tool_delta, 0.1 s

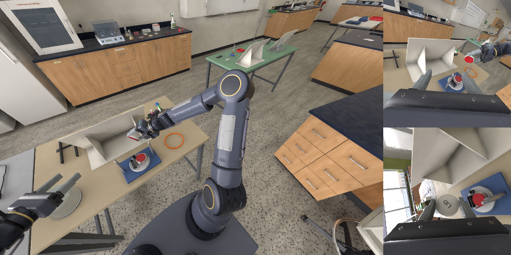R -292 527 401, -83 56 -3, 55 82 16, 55. L -455 471 171, 10 32 94, 98 -20 -3, 75. Base. Head -37 49. Camera 742, 0 75 66, 100 0 0

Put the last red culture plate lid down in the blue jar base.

R458455513517484520490 L511509514495506498500 B500500500 E500500
